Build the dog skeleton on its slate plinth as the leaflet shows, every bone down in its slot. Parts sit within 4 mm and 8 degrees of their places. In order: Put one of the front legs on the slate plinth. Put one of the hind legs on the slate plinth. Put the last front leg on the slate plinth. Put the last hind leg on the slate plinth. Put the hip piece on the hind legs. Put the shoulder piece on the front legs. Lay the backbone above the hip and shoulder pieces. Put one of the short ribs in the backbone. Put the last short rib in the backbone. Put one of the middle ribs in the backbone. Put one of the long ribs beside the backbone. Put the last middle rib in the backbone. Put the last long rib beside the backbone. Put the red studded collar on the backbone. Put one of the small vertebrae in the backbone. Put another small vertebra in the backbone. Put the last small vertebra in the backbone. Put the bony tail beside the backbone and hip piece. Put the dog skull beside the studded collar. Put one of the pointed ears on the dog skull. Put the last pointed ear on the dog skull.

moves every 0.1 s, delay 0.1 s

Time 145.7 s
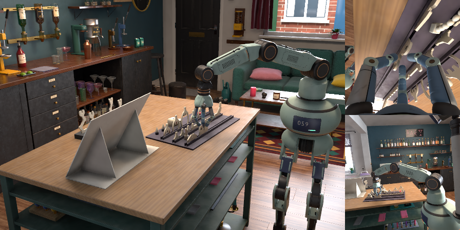C519 R537655668499600499418500557025t500479646i518510646m481510647e615570700

R500514500
R500507500
R500503500
hold
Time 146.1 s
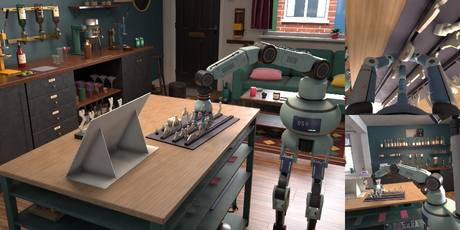C519 R537660668499600499418500557025t500479646i518510646m481510647e615572699

hold
Rt500505500i497498500m505498500
hold
Rt500505500i496498500m505498500
Rt500505500i496498500m505497500
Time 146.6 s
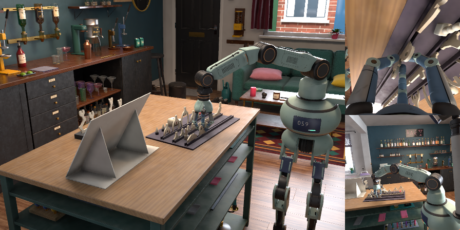C519 R537660668499600499418500557018t500484647i516509646m485509647e615572699

Rt500505500i496498500m505497500
Rt500505500i496498500m505497500
Rt500503500i496498500m505497499
Rt500499500i496497500m501499499
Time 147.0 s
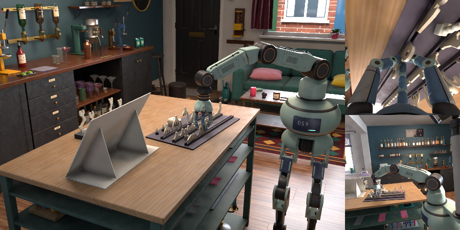C519 R537660668499600499418500557009t500488647i511507647m490507648e615572699

Ri496497500
Rt500500499i495497499
Ri495497500
Ri495496499
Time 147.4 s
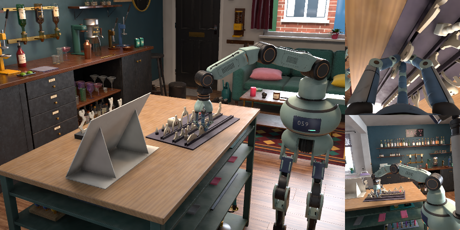C519 R537660668499600499418500557007t500486647i508506647m490506647e615572699

Rt500510495i489492492m511493493
Rt500520489i478486482m523487484
Rt500527483i471482472m530483475
R500496500i472483474
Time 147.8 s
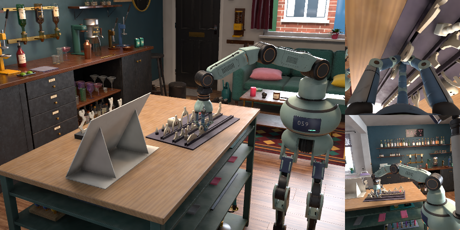C519 R537660668499600499418500557001t500488646i505504646m494504644e615572699

R500491500m526484477
R500483501
R501478502500501500500
R505476508500502500500
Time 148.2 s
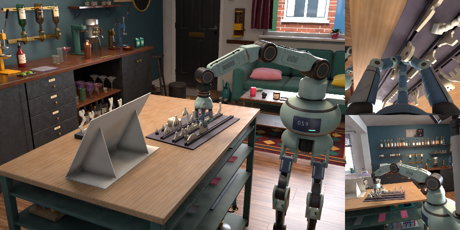C519 R537655668499600499418500557000t500489646i505504646m494504644e615570700

R509478516500503500500
R515483528500505499500
R521488538500507499500
R524490545500508500500
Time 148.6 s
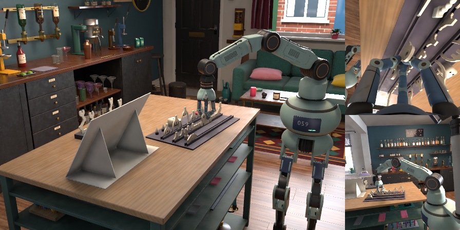C519 R543646680499600499423500563000t500489646i505504646m494504644e621553706

R526492547500508500500
R526493546501508499500
R526493547501508499500
R526493547500508499500
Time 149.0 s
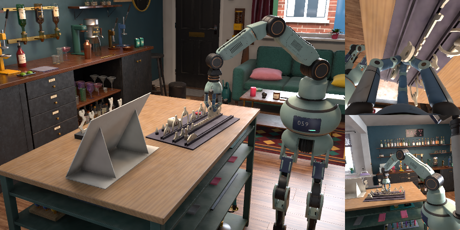C519 R553643697499600499430500571000t500489646i505504646m494504644e627540713

R526493547500508499500
R526493547501509499500
R526493547501509500500
R526493547500508500500
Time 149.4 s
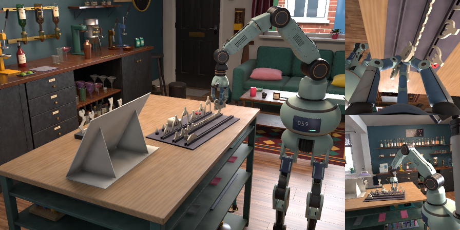C519 R566640721499600499441500581000t500489646i505504646m494504644e637527724

R526493547500508499500
R526493547501509499500
R526493547501508499500
R525493546501508499500
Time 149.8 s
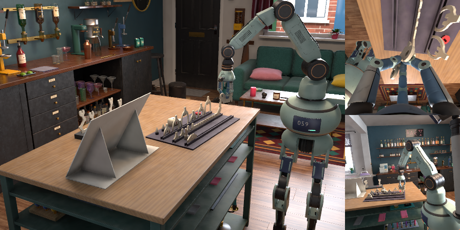C519 R578637741499600499451501587000t500489646i505504646m494504644e645520733

R526493547500508499500
R526493547500508500500
R525492547501509500500
R525493546501509499500
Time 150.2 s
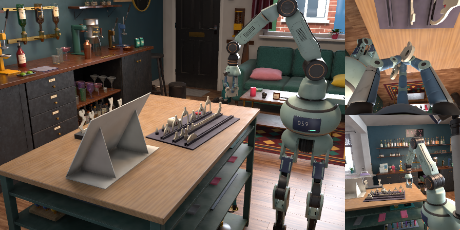C519 R588634759499600498461501592000t500489646i505504646m494504644e651517738

R525493546501508499500
R525494547501508499500
R526493546500508499500
R526493547500508500500
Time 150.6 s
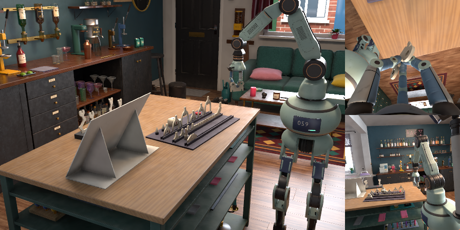C519 R600631782500600498474502597000t500489646i505504646m494504644e658514747

R525493547501508500500
R525494546501508499500
R525494547501509499500
R525493546501509499500
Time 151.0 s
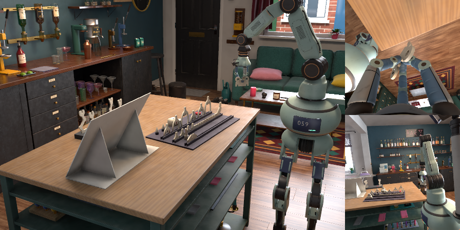C519 R612628802499600499487501599000t500489646i505504646m494504644e662513755

R525493547501508500500
R525494546500508500500
R525494547500508499500
R526493548501508499500
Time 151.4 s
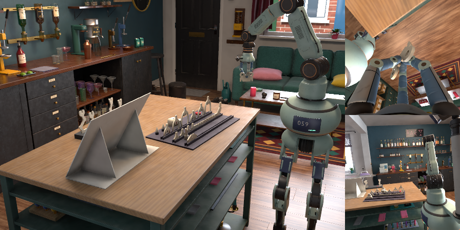C519 R621626819499600498498502600000t500489646i505504646m494504644e664514762

R526493547501508499500
R526493547501509500500
R526494548501509500500
R525494547500508499500
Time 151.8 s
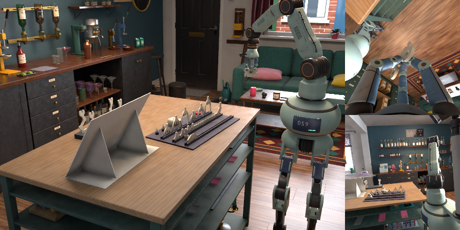C519 R634622843499600499512501599000t500489646i505504646m494504644e668518775

R525494547500508499500
R526494547501508500500
R526493547501509500500
R525493547501509499500
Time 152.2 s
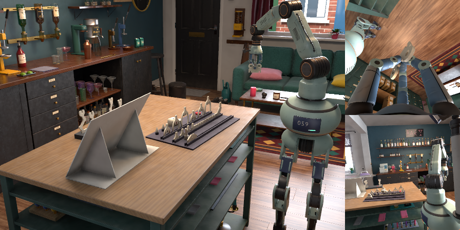C519 R646619863499600499524502597000t500489646i505504646m494504644e672524788

R526494547500508499500
R526494547500508500500
R526494547501508500500
R524494544501508500500
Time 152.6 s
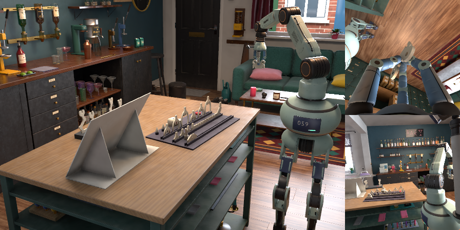C519 R657616884499600498536502593000t500489646i505504646m494504644e676535802

R521495539501507500500
R515496529501505500500
R510497518501503499500
R504499508
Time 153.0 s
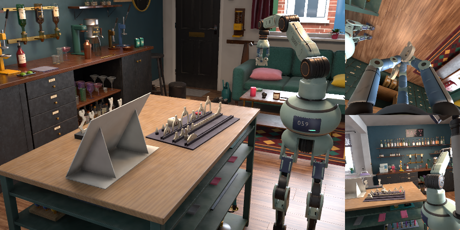C519 R664615897500600499544501590000t500489646i505504646m494504644e680546812

R501499502500501500500
R500500500
hold
hold
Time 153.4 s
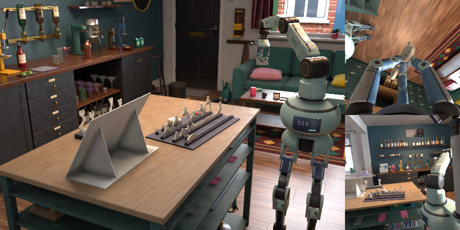C519 R665614897500600499545501590000t500489646i505504646m494504644e680547813

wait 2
B498500504
B495500510
B491501517
B486501523
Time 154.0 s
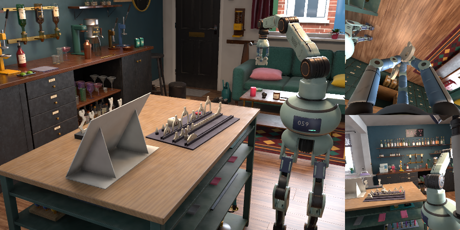C519 R662614898500600499543501590000t500489646i505504646m494504644e679547814

B482501530
B479501537
B476501542
B473501548
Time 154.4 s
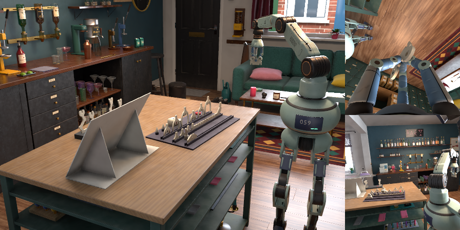C519 R650614901500600499534501594000t500489646i505504646m494504644e674547820

B470501554
B467501559
B464501564
B462500568
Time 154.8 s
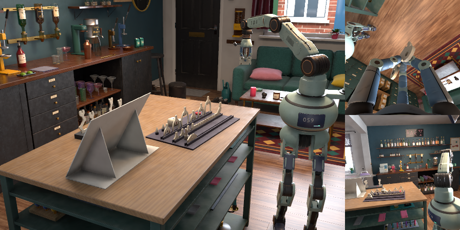C519 R629614903500600499518501598000t500489646i505504646m494504644e666547827

B460500572
B458500576
B456501579
B455501580
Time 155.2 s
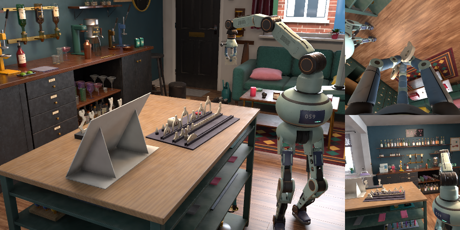C519 R604614901500600499498501600000t500489646i505504646m494504644e656547833

B453500583
B453500583
B453500584
B452500586
